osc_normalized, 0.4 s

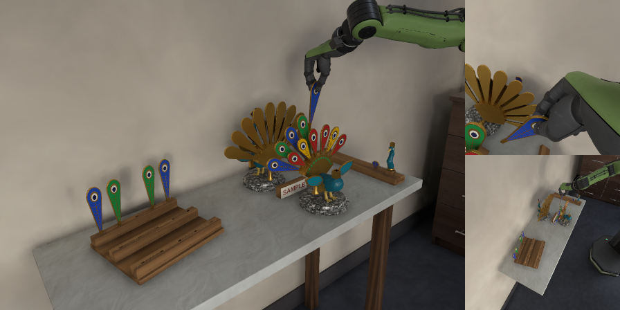R 459 -525 1111, 1 -24 -97, 49 -85 22, 0, tips 15 40 124, 24 54 126, 6 54 126, -10 37 60. Base. Camera 752 443 1317, -5 -93 -37, -99 8 -6

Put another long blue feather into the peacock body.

[0.000, 0.000, 0.000, 0.000, 0.000, 0.000, 1.00, 0.000, 0.000, 0.000, 0.000, 0.000, 0.000, 0.000, 0.000, 0.000, 0.000, 0.000, 0.000, 0.007, 0.000, 0.001]
